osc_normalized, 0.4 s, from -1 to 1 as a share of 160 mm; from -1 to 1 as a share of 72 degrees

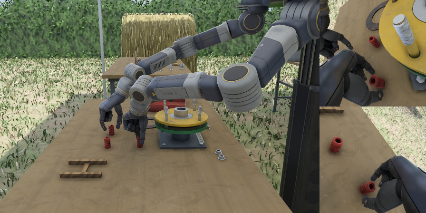R 671 -63 36, 0 0 -100, 91 41 0, 23, tips 15 21 125, 15 73 125, 6 43 74, -10 40 67, -21 39 60. L 551 60 34, 0 0 -100, -31 95 0, 22, tips 15 -21 125, 15 -73 126, 6 -43 75, -10 -40 66, -21 -39 60. Base. Camera 505 990 424, -3 -96 -28, -100 3 -1

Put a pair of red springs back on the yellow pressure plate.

[0.000, 0.000, 0.000, 0.000, 0.000, 0.000, 0.73, 0.004, 0.041, -0.002, 0.002, -0.035, 0.000, 0.000, 0.000, 0.000, 0.000, 0.000, 0.000, 0.000, 0.000, 0.000, 0.000, 0.000, 0.000, 0.000, 0.000, 0.000, 0.76, 0.000, -0.042, 0.003, 0.001, 0.053, 0.000, 0.000, 0.000, 0.000, 0.000, 0.000, 0.000, 0.000, 0.000, 0.000, 0.000, 0.000, 0.000]
